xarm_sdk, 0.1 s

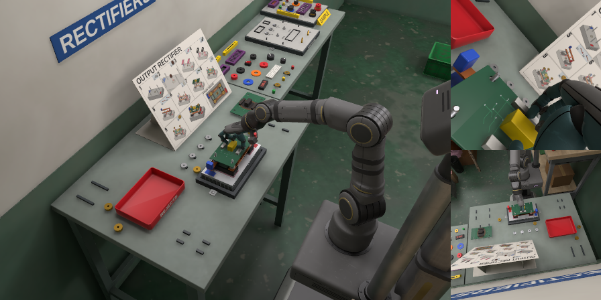R 509 -58 103, 2 0 -100, 100 3 2, 19, tips 14 17 91, 14 61 92, 5 36 59. Base. Camera 65 777 1032, 35 -62 -71, -87 -49 0
arm.set_servo_cartesian([508.8, -58.2, 103.2, 178.6, -0.1, 91.7])
arm.set_gripper_position(201)
arm.move_thumb(14.2, 16.9, 90.6)
arm.move_index(14.0, 61.1, 91.6)
arm.move_middle(5.5, 36.1, 58.8)
base.move(0.0, 0.0, 0.0)

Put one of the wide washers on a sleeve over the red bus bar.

arm.set_servo_cartesian([515.8, -59.5, 119.5, 178.6, -0.1, 88.2])
arm.set_gripper_position(208)
arm.move_thumb(14.0, 16.3, 90.6)
arm.move_index(13.9, 61.5, 91.3)
arm.move_middle(5.5, 36.6, 61.4)
base.move(-0.2, 0.0, 0.0)
